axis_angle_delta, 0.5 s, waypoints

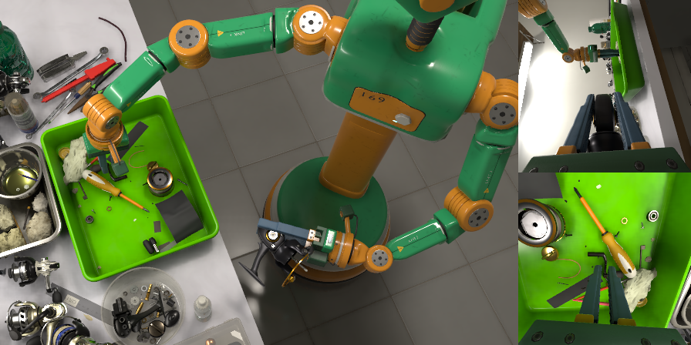R 365 -487 33, 6 -8 -100, 68 -72 10, 10. L 380 -130 107, 13 -99 -1, 0 1 -100, 32. Camera 765 -56 1261, -39 -10 -92, -39 92 6

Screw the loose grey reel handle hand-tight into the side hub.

right position: 0.2 -0.1 -0.9; rotation: -0.61 -0.76 0.22 0.3
left position: 0.0 0.0 0.0; rotation: 0.35 -0.84 -0.41 0.8; gripper: 2.2
